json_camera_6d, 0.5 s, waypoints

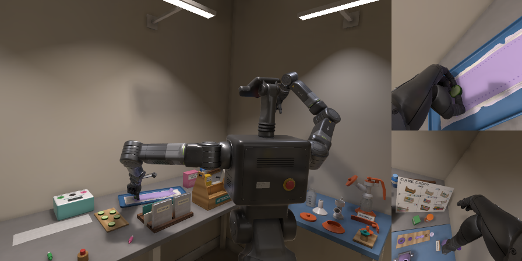R 511 -122 1349, -3 99 12, -13 -13 98, 96, tips 15 -12 123, 21 106 124, 4 106 125, -13 107 122, -28 104 102. L -362 416 1300, -4 99 15, 42 15 -89, 14, tips 17 -25 106, 17 -66 108, 6 -44 73, -10 -41 65, -21 -40 58. Base. Camera 597, 3 -99 -13
{"right": {"position": [0.511, -0.122, 1.349], "rotation": [-0.992, -0.017, -0.129, -0.125, -0.126, 0.984], "gripper": 0.096, "thumb": [0.015, -0.012, 0.123], "index": [0.021, 0.106, 0.124], "middle": [0.004, 0.106, 0.125], "ring": [-0.013, 0.107, 0.122], "little": [-0.028, 0.104, 0.102]}, "left": {"position": [-0.362, 0.416, 1.300], "rotation": [0.905, -0.029, 0.423, 0.423, 0.148, -0.894], "gripper": 0.014, "thumb": [0.017, -0.025, 0.106], "index": [0.017, -0.066, 0.108], "middle": [0.006, -0.044, 0.073], "ring": [-0.010, -0.041, 0.065], "little": [-0.021, -0.040, 0.058]}, "base": [0.000, 0.000, 0.000]}

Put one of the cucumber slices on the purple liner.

{"right": {"position": [0.511, -0.122, 1.349], "rotation": [-0.992, -0.018, -0.129, -0.125, -0.126, 0.984], "gripper": 0.096, "thumb": [0.015, -0.012, 0.123], "index": [0.021, 0.106, 0.124], "middle": [0.004, 0.106, 0.125], "ring": [-0.013, 0.107, 0.122], "little": [-0.028, 0.104, 0.102]}, "left": {"position": [-0.362, 0.416, 1.298], "rotation": [0.905, -0.028, 0.423, 0.423, 0.147, -0.894], "gripper": 0.013, "thumb": [0.017, -0.026, 0.106], "index": [0.017, -0.065, 0.108], "middle": [0.006, -0.044, 0.073], "ring": [-0.010, -0.041, 0.065], "little": [-0.021, -0.040, 0.058]}, "base": [0.000, 0.000, 0.000]}
